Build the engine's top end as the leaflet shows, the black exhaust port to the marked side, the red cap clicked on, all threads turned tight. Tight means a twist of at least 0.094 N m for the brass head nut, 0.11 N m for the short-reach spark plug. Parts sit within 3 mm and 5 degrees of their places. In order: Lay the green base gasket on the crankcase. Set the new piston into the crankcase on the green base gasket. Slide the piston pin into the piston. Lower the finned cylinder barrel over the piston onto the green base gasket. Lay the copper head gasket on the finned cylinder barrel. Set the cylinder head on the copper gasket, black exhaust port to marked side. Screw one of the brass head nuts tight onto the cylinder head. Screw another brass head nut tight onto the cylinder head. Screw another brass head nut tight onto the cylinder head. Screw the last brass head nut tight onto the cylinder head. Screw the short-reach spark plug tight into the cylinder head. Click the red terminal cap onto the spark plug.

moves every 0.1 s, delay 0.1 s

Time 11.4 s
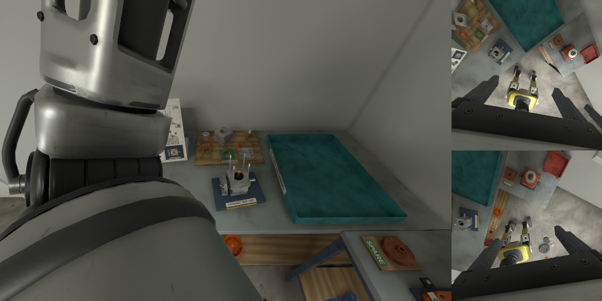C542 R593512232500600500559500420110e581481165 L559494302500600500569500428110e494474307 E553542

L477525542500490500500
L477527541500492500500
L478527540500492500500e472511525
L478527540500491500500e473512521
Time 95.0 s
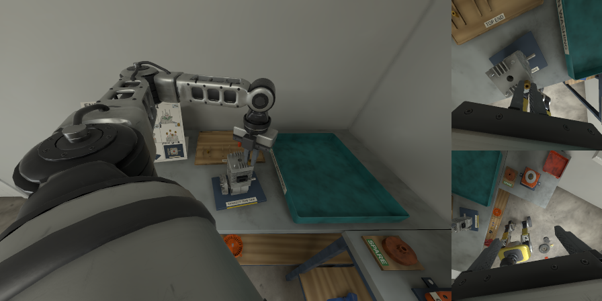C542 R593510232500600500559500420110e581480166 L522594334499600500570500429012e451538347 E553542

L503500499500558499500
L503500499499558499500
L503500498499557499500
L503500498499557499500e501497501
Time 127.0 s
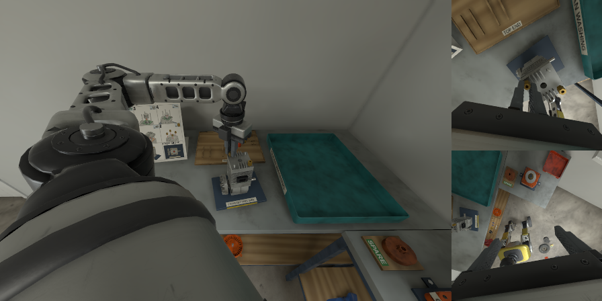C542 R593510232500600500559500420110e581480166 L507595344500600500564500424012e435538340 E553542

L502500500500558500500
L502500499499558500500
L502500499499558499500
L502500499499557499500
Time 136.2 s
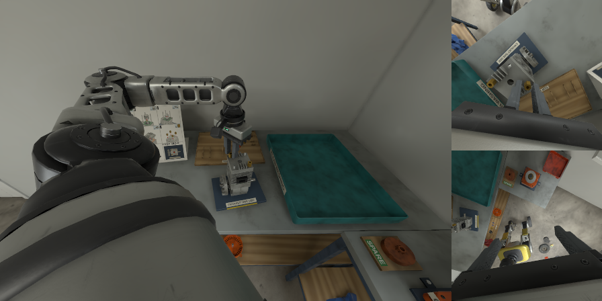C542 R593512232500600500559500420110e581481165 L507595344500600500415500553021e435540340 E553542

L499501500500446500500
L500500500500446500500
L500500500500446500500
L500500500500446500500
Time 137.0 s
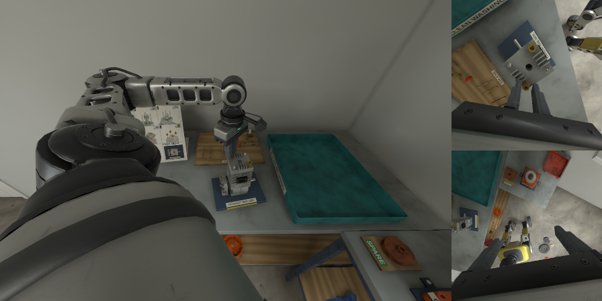C542 R593512232500600500559500420110e581481165 L507596344500600500445500417021e435541341 E553542

Re500501500 L500500500500446500500e500496500
L500500500500446500500
L500499501500446500500
L500501500499446500500
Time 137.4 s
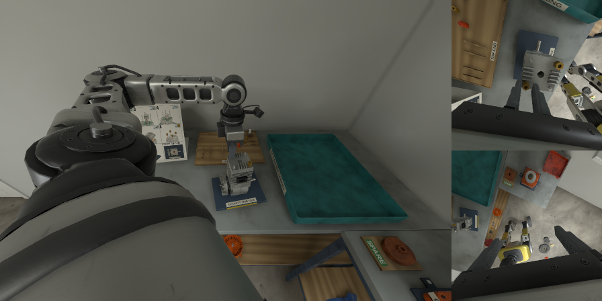C542 R593511232500600500559500420110e581481165 L507595344500600500523500403021e435539341 E553542

L500500500500446500500
L500500500500446500500
L500500500500446500500
L500500500500446500500
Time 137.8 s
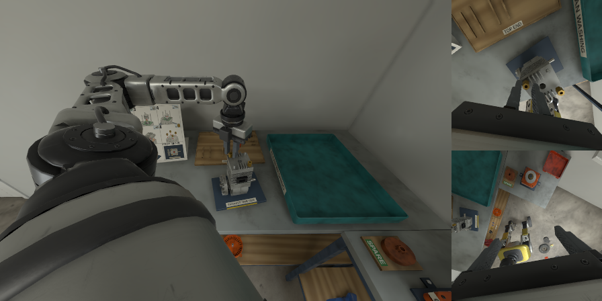C542 R593511232500600500559500420110e581481165 L507595344500600500592500460021e435540341 E553542

L500500500500446500500
L500500500500446500500
L500500500500447500500
L500500500500452500500
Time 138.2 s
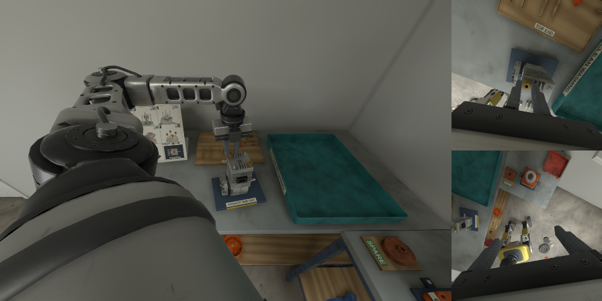C542 R593511232500600500559500420110e581481165 L507595344500600500592500540021e435540341 E553542

L500500500500461500479
L500500500500477500500
hold
hold
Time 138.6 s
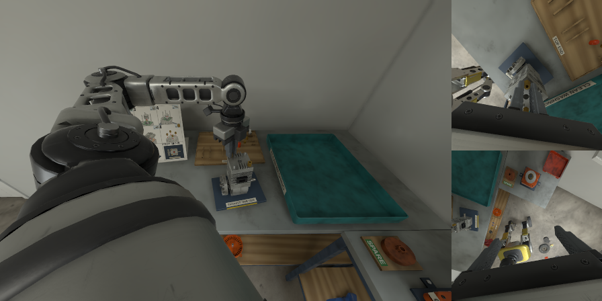C542 R593511232500600500559500420110e581481165 L507595344500600500571500571012e435540340 E553542

L500500500500504500500
L500500500500524500500
L500500500500546500500
L500500500500556500500
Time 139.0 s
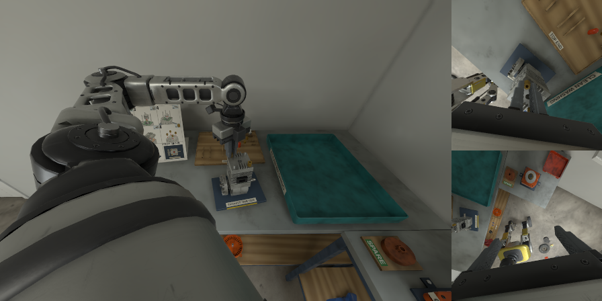C542 R593511232500600500559500420110e581481165 L507595344500600500586500551012e435540340 E553542

L500500500500557500500
L500500500500557500500
L501500500500557500500
L501500500500558500500
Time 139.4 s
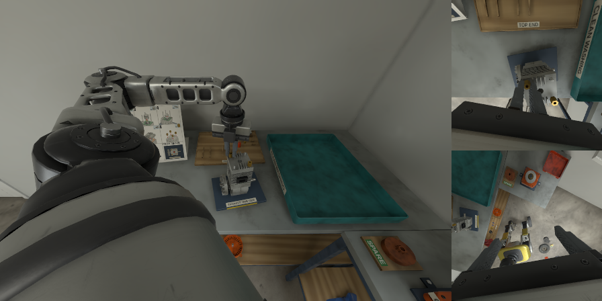C542 R593511232500600500559500420110e581481165 L507595344500600500590500457012e435540340 E553542

L501500500500558499500
L502500500500557499500
L502500500500557500500
L502500499500558500500
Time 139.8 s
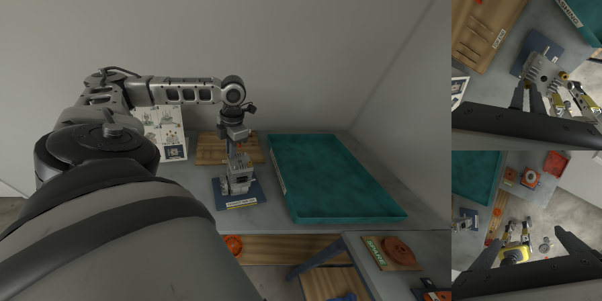C542 R593511232500600500559500420110e581481165 L507595344499600500536500407012e435540340 E553542

L502500499500558499500
L502500499499557499500e500497501
L502500498499557500500
L502500498499558499500
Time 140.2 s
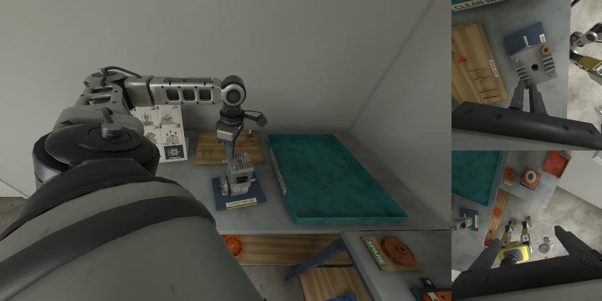C542 R593512232500600500559500420110e581481165 L507596345499600500442500418012e435540340 E553542

L502500498499558499500
L502500497499557500500
L502500497500557500500
L501500497499558500500
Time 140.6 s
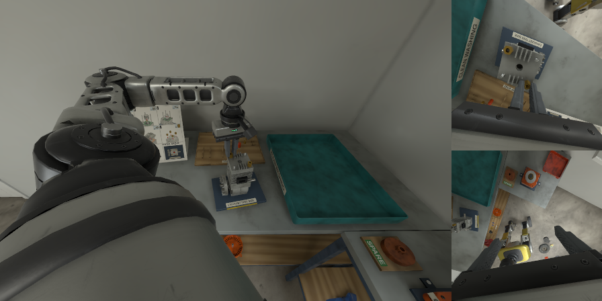C542 R593512232500600500559500420110e581481165 L507596345499600501400500492012e435540340 E553542

L501500497499558500500
L501500497499558500500
L501500497499558500500
L500500497499557500500
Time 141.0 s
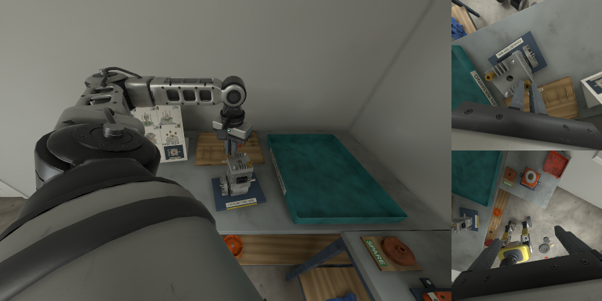C542 R593512232500600500559500420110e581481165 L507596345500600501423499563012e435540340 E553542

L500500497499553500500
L500500498499533500500
L500500498499512500500
hold
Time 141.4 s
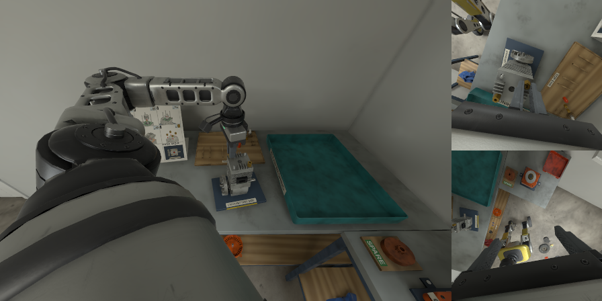C542 R593512232500600500559500420110e581481165 L507596344501600501474499596012e435540340 E553542

hold
L499500498499500501510
hold
L500500499499495500500
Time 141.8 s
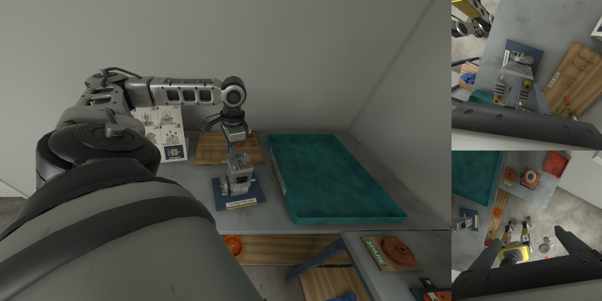C542 R593512232500600500559500420110e581481165 L507596344500600500475500597022e435541340 E553542

L500499500500476500500
L500499500500457500500
L500500500500448500500
L500500500500446500500
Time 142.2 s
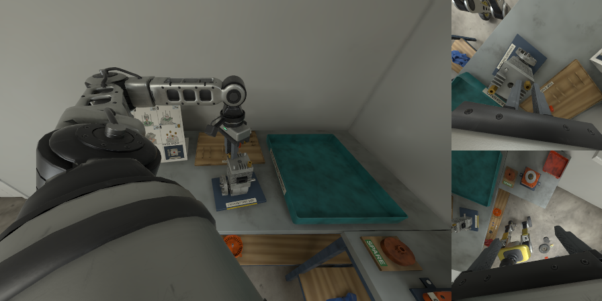C542 R593512232500600500559500420110e581481165 L507596344500600500435500576022e435541340 E553542

L500500500500446500500
L500500500500446500500
L500500500500446500500
L500500500500446500500
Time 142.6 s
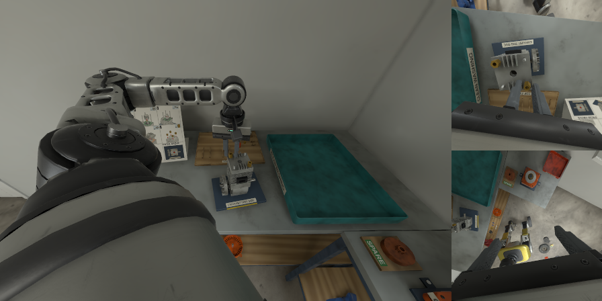C542 R593512232500600500559500420110e581481165 L507596344500600500400500494022e435541340 E553542

L500500500500446500500
L500500500500446500500
L500500500500446500500
L500500500500446500500
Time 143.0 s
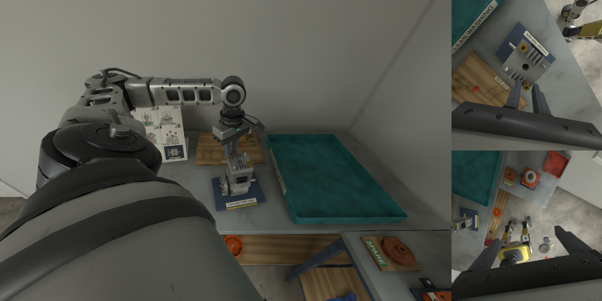C542 R593512232500600500559500420110e581481165 L507596344500600500436500423022e435541340 E553542

L500500500500446500500
L500500500500446501500
L500500500500446500500
L500500500500446500500
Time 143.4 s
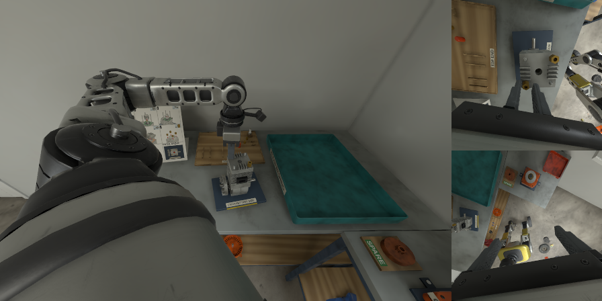C542 R593512232500600500559500420110e581481165 L507596344500600500503500400022e435541340 E553542

L500500500500446500500
L500500500500446500500
L500500500500446500500
L500500500500446500500
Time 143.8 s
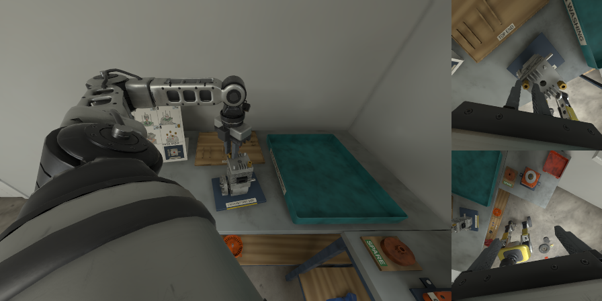C542 R593512232500600500559500420110e581481165 L507596344500600500582500443022e435541340 E553542

L500500500500447500500
L500500500500447500500
L500500500500446500500
L500500500500447500500e499497501
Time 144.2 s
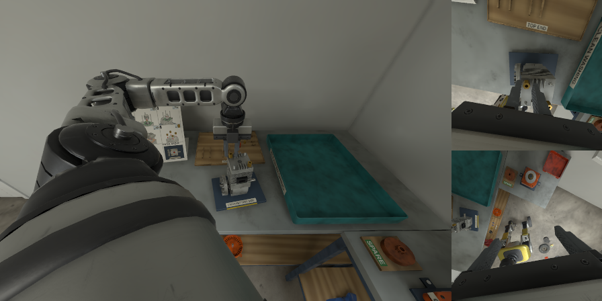C542 R593512232500600500559500420110e581481165 L507596344500600500598500520022e435542340 E553542

L500500500500452500500
L500500500500460500478
L500500500500477500500
L500500500500492499500
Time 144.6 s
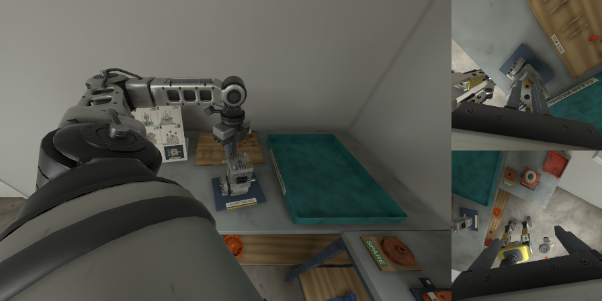C542 R593512232500600500559500420110e581481165 L507596344500600500571500570012e435541340 E553542

hold
L500500500500504500500
L500500500500524501500
L500500500500545500500
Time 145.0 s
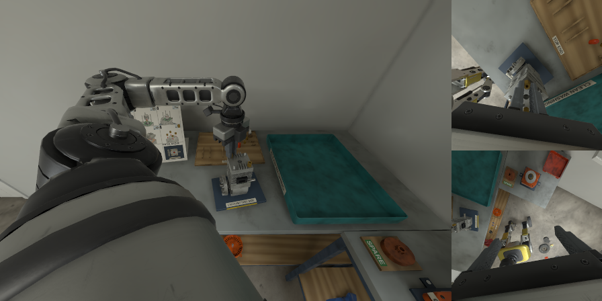C542 R593512232500600500559500420110e581481165 L507596344500600500575500566012e435541340 E553542

L500500500500554500500
L500500500500555500500
L500500500500556500500
L501500500500556500500
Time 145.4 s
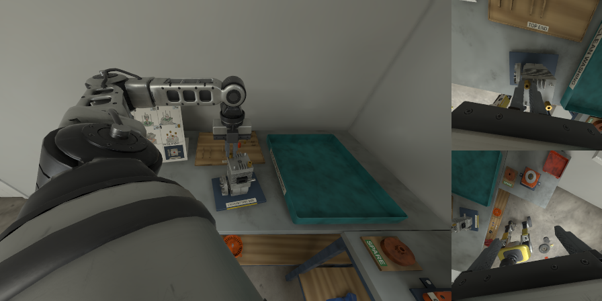C542 R593512232500600500559500420110e581481165 L507596344500600500600500491012e435541340 E553542

L501500500500555500500
L501500500500555500500
L502500500500556500500
L502500500500556500500
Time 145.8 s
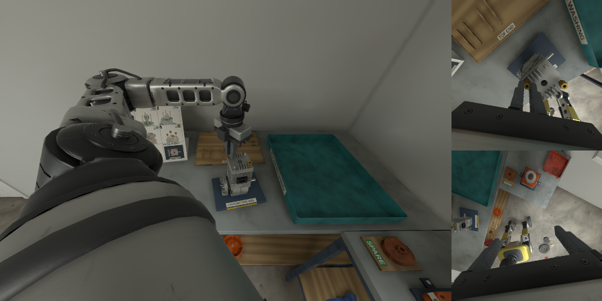C542 R593512232500600500559500420110e581481165 L507596344499600500550500414012e435541340 E553542

L502500499500556499500
L502500499500556499500
L502500499499556500500
L502500498499556500500
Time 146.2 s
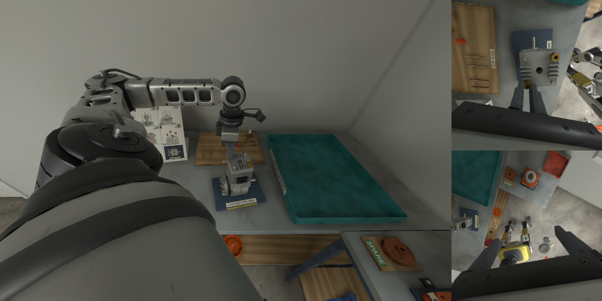C542 R593512232500600500559500420110e581481165 L507596344500600500479500402012e435541340 E553542

L502500498499556500500
L502500498499556499500
L502500498499556499500e500497501
L502500497499556500500
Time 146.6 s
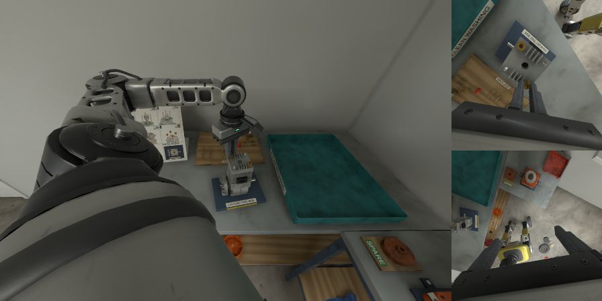C542 R593512232500600500559500420110e581481165 L507596345500600500413500451012e435541340 E553542

L502500497499556500500
L501500497499552500500
L501500497499532500500
L501500497499511500500
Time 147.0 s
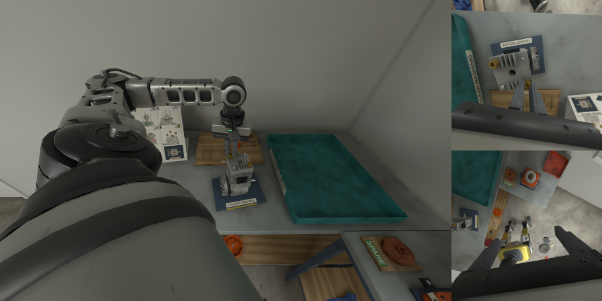C542 R593512232500600500559500420110e581481165 L507596345500600501403500526012e435541340 E553542

hold
hold
L500500497499515500500
L500500497499529500500
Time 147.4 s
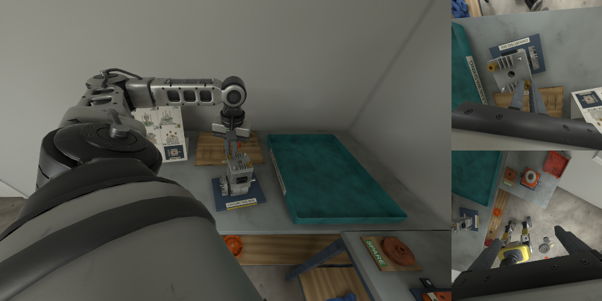C542 R593512232500600500559500420110e581481165 L507596345500600501405500533012e435541340 E553542

L500500497499534500500
L500500497499535500500
L500500497499535500500
L500500498499533500500
